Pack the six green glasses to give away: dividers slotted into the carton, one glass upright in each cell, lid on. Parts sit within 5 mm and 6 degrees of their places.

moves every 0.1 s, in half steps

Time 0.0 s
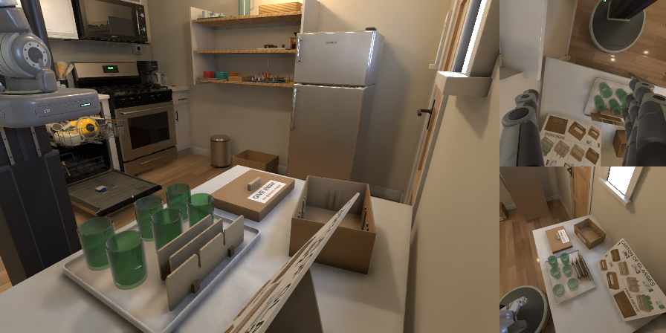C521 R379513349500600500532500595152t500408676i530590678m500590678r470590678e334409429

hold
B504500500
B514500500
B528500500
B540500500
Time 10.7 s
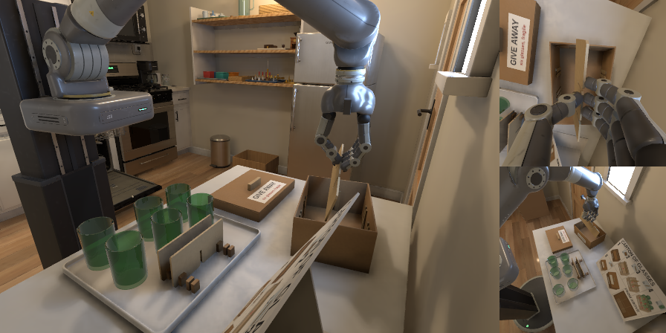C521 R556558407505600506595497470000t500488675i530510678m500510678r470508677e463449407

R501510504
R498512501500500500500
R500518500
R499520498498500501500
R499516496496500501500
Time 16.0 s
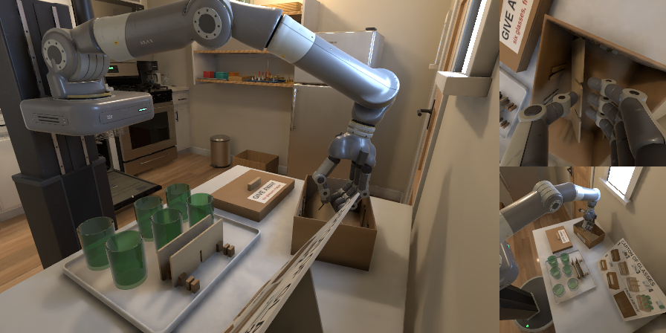C521 R556588411478597499597522503015t500479675i530517678m500518679r470517678e480483416

R493516500501500504500
R492516499501500504500
R493516500500500503500t500501501m500499500
R493512500500500503500
R494510499
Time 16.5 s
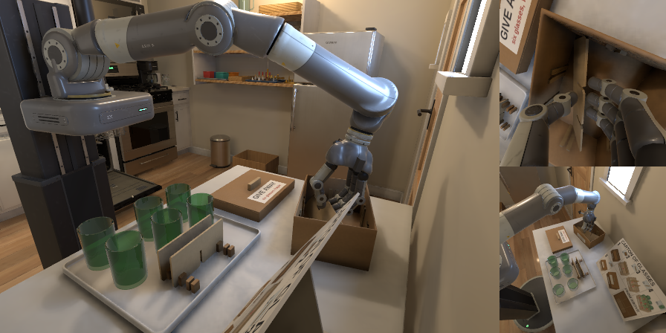C521 R554592411475597499597525503014t500480676i530518678m500518679r470518678e481486416

Rt500501500
hold
hold
Rt500506500i500494500m500494500r500495500
hold
Rt500506500i500494500m500494500r500494500
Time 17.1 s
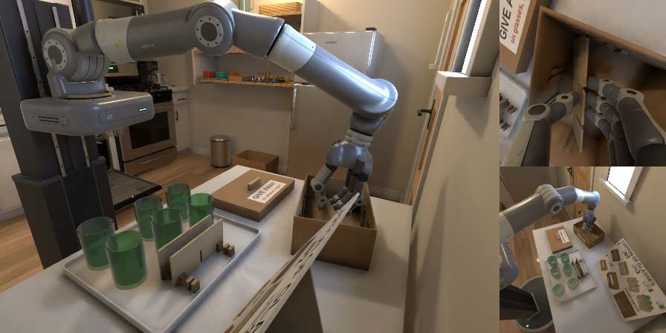C521 R554592410474597499597526503005t500484676i530513678m500513679r470514678e481487416

Rt500506500i500494500m500493500r500494500
Rt500501500i500494500r500494500
Rt500505498i500497499m500497499r500498499
Rt500513494i500495497m500494497r500496498
Rt500521489i500492495m500491495r500493496
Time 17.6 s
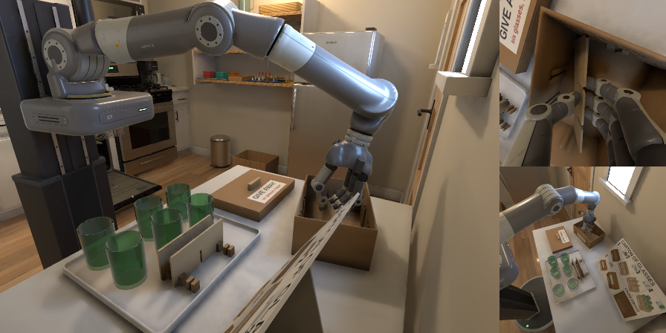C521 R554592410474597499597526503000t500487676i530509678m500509679r470510678e481487416

Rt500522488i500490495m500490494r500491495
Rm500489495r500490496
Rt500521490i500489496
hold
Rr500490496
R498500501
R496498501
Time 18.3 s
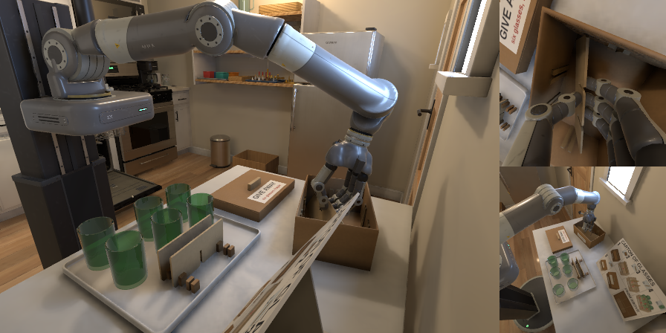C521 R554592410474597499597526503000t500488676i530509678m500509678r470510678e481486416

R493496500500500497500
R492492499499500496500
R489490498500500493500
R490488500500500490500
R492482499499500488500e478450476
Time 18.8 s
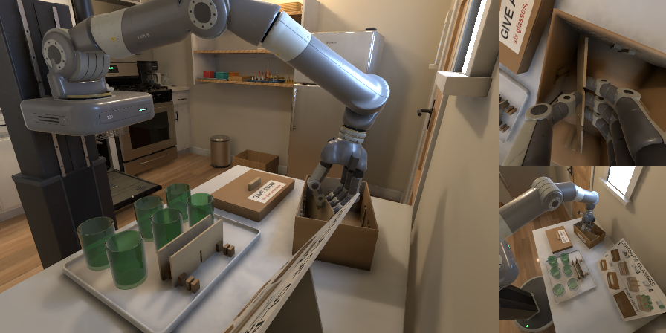C521 R552590410480598499598520503000t500488676i530509678m500509678r470510678e478477413

R494476499500500486500
R494470499502500482500
R494464499502500479500
R496456501502500479500
R496450501501500480500
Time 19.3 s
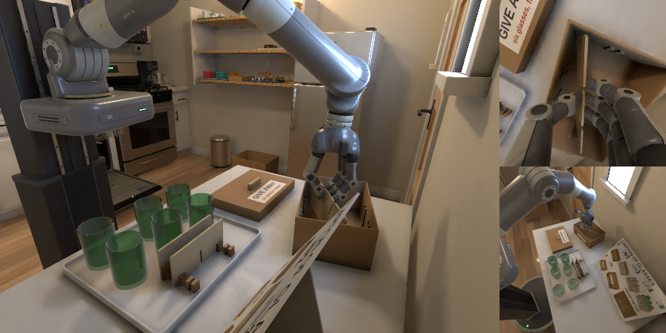C521 R551581410497600500600503504000t500488676i530509678m500509678r470510678e469460407

R498446501501500484500
R497442500500500490500
R499444498500500493500
R501448502501500494500
R503456500502502496500
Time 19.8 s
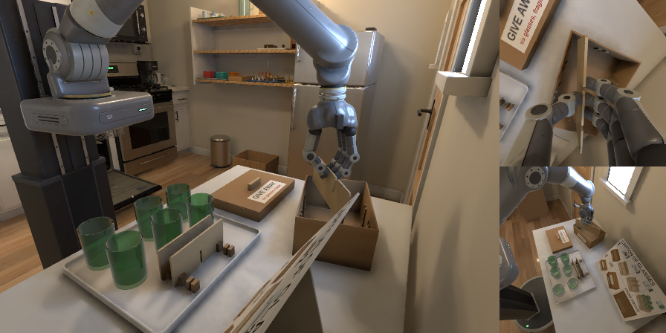C521 R550566411508600500600492504000t500488676i530509678m500509678r470510678e460446406

R505468497502506499500
R507478495503510500500
R511482495503516500500
R513486494506520501500
R515492494506524501500
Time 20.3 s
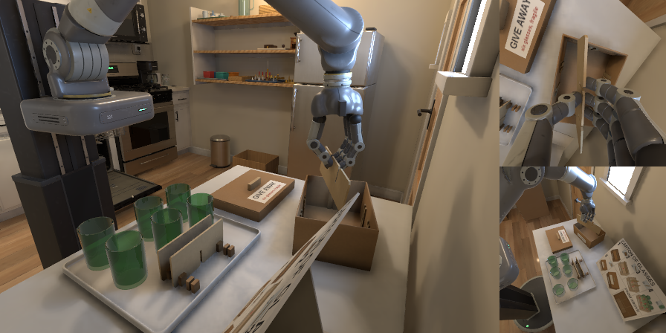C521 R553560409509600502599491491000t500488676i530509678m500509678r470510678e459445407

R516494491504524499500
R514496492506522498500
R510498493503518498500
R507500495502514499500
R504498499502508499500
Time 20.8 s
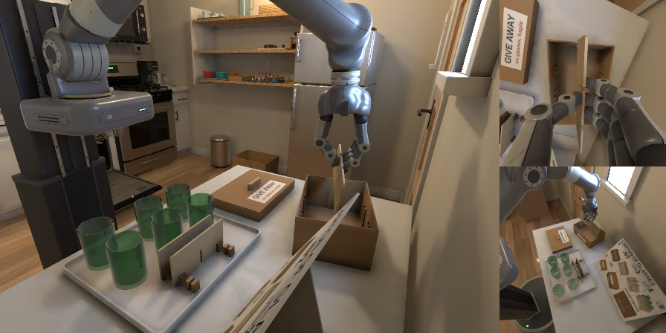C521 R556559408510599504596491472000t500488676i530509678m500509678r470510678e460446407

hold
hold
hold
hold
R499502498498502494500
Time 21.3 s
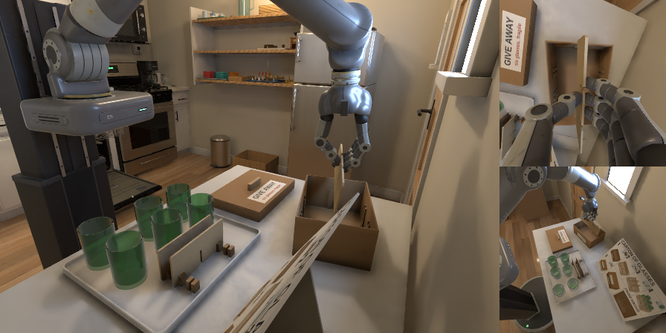C521 R557559408511599504595490471000t500488676i530509678m500509678r470510678e460446407

R496504498498502490500
R494504499498502487500
R496504501498502487500
R498506501
R500508500
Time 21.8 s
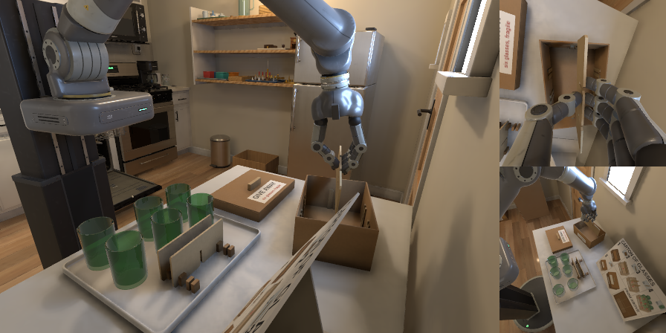C521 R556560407520598502593481469000t500488676i530509678m500509678r470510678e457442406

R502516499
R500520500
R499516498499500498500
R499514498497500500500
R499512498496500501500
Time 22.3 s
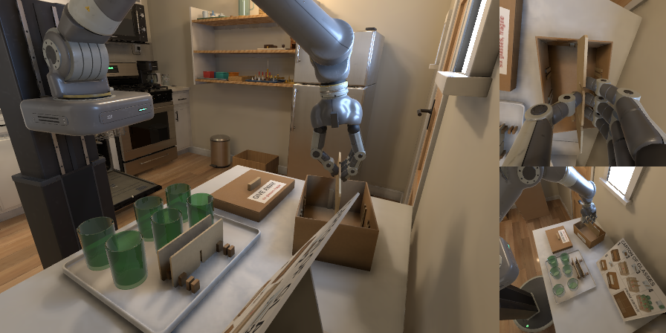C521 R556565407520598501593481470000t500488676i530509678m500509678r470510678e458444406

R500512500
R500512500497500502500
R498516501496500501500
R501520504496500501500e511510505
R501526504494500502500e513514505
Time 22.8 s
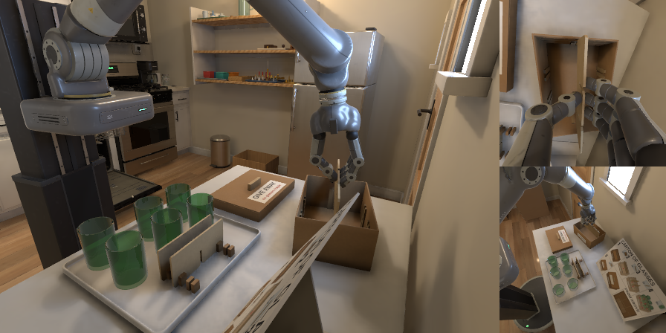C521 R556569407519598497594481470000t500488676i530509678m500509678r470510678e460446408

R502534503e516518509
R501538504496500501500e517520507
R501540502e518520505
R500544500500500500500e518524502
R500546500
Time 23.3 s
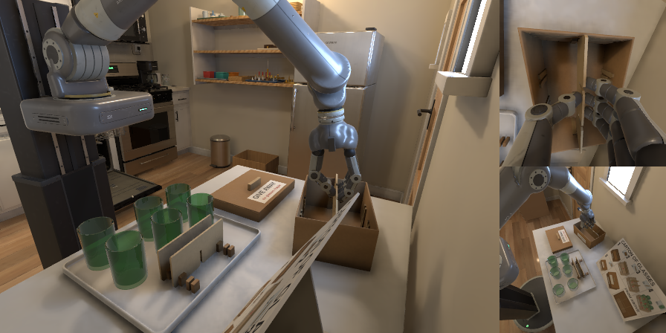C521 R556581408518598495594481471000t500488676i530509678m500509678r470510678e465451410

R499544498
R500538500
R498532501
R498524501
R500518500
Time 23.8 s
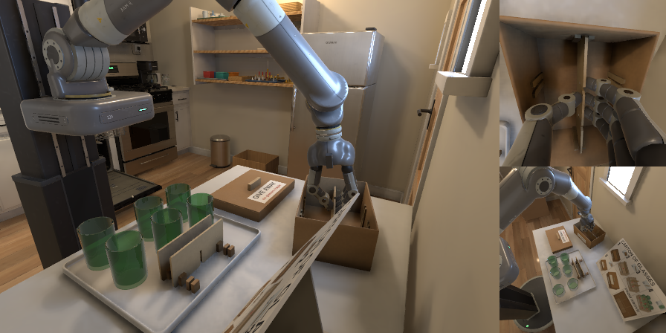C521 R556590408518598495594481471000t500488676i530509678m500509678r470510678e468457410

R500510500
hold
hold
R500500500
hold
hold
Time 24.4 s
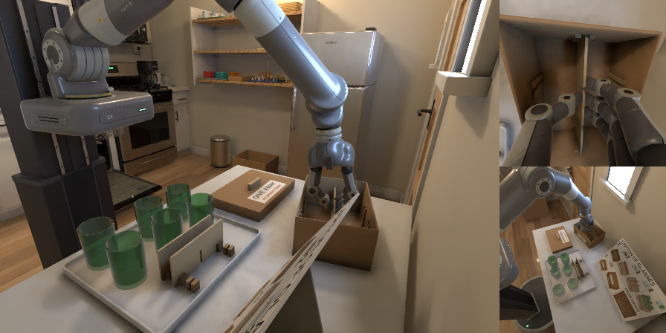C521 R556590408519598495594481471000t500488676i530509678m500509678r470510678e469458410

hold
Rt500518492i500491496m500491496r500491497
Rt500508497i500496499m500496499r500496499
Rt500499500i500501500m500501500r500501500
Rt500498500i500502500m500502500r500502500
Rt500497500i500503500m500503500r500503500
Rt500496500i500504500m500504500r500504500
Rt500495500i500505500m500505500r500504500
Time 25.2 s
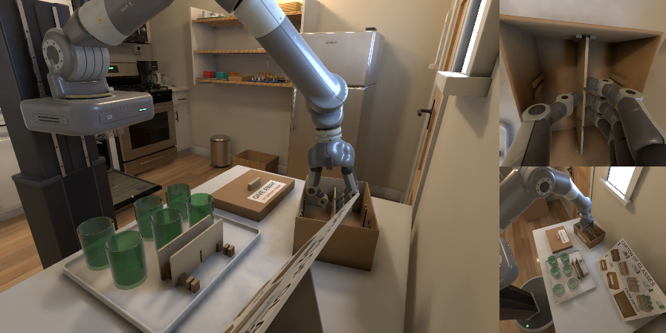C521 R556590408518598495594481471007t500483676i530513678m500513678r470514678e469458410

Rt500497500
Rr500502500
hold
Ri500501500
hold
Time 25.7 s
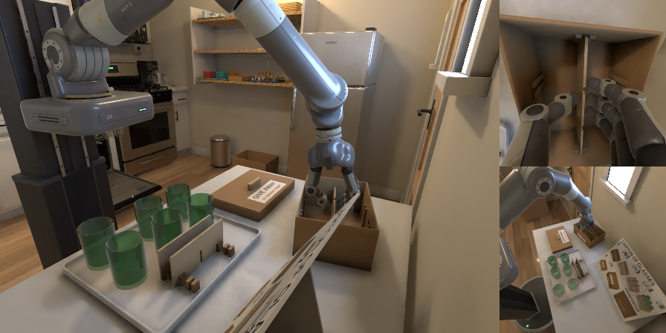C521 R556590408519598495594481471012t500481676i530516678m500516678r470516678e469458410

hold
hold
hold
hold
hold
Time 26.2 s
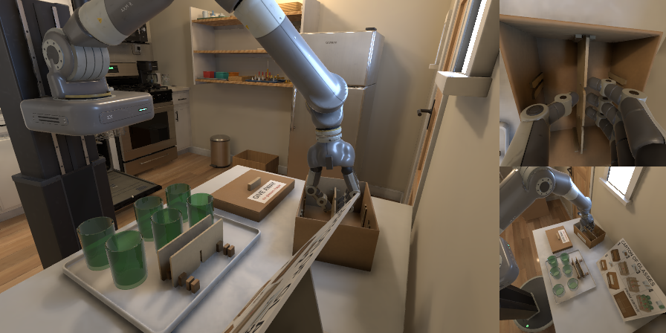C521 R556590408519598495594481471012t500481676i530517678m500516678r470516678e469458410

hold
hold
hold
hold
R500484500t500501500m500499500
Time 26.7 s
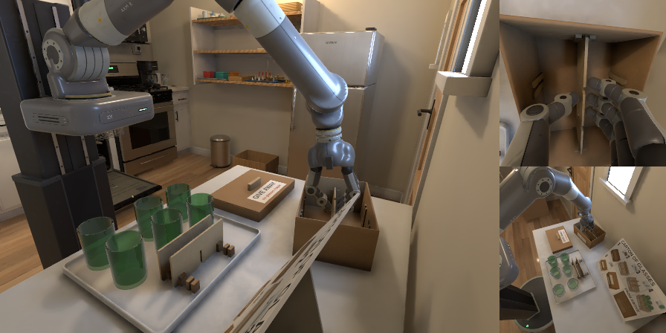C521 R556590408518598495594481471012t500481676i530517678m500516678r470516678e469458410

R499466498t500502500i500498500r500499500
R497446500
R497432500i500499500
R494428499
R484432494501502502500
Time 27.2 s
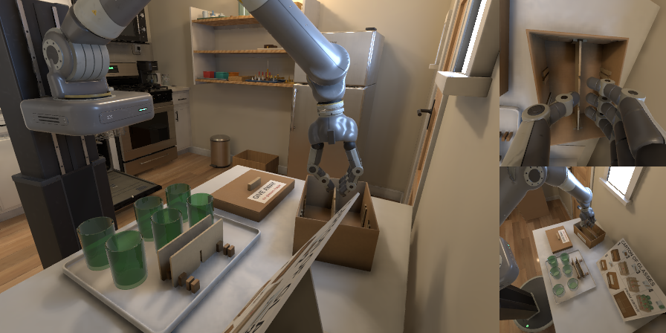C521 R555573408519598495594481471009t500483676i530515678m500515678r470515678e463448410

R460448482501504504500
R441466471502506506500
R421486465502508506500
R411500460502508506500
R407506458503508508500
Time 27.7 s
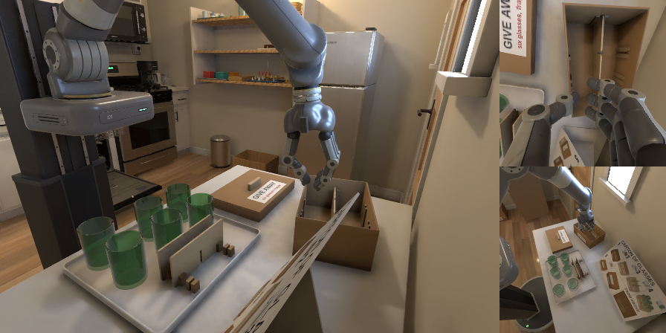C521 R535568399514599495592485464009t500483676i530515678m500515678r470515678e451436407

R409508457503508508500
R409508457503508508500
R407506458503508508500
R408506459503508508500e457478477
R407508458503508508500e457482477
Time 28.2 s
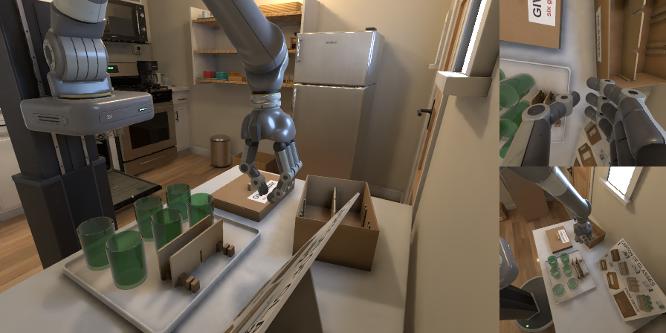C521 R509569387508600497590492457009t500483676i530515678m500515678r470515678e439429402

R409508457503508508500e457484481
R407508458503508508500e459484483
R411508460502508506500e461486483
R415510462502508506500
R427514466502506506500
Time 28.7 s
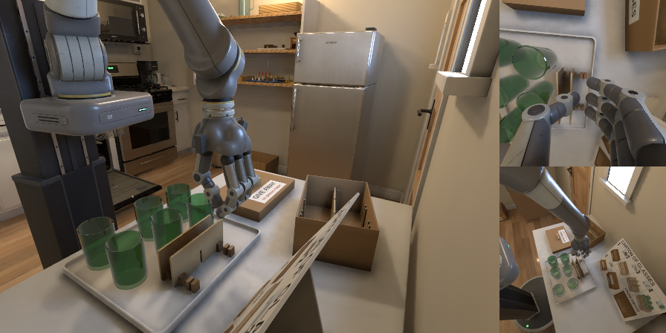C521 R485572376502600499587497450009t500483676i530515678m500515678r470515678e427424397

R442520473502504506500
R463524482
R480524492501502502500
R492514499
R499504498
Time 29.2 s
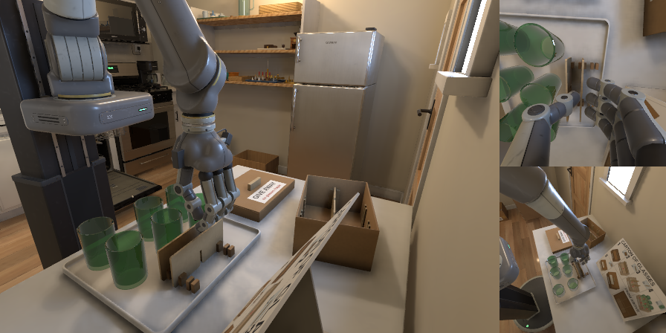C521 R477577372500600500586500449009t500483676i530515678m500515678r470515678e426426393

hold
hold
R500516500
R500532500
R500538500
R500536500
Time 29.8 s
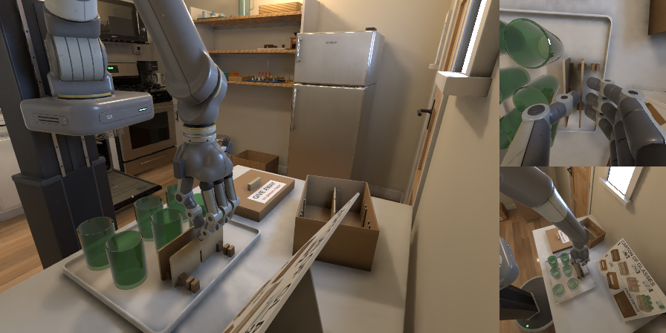C521 R477583372500600500586500449009t500483676i530515678m500515678r470515678e429429391

R498532501
R500526500
R500514500
hold
R498500501
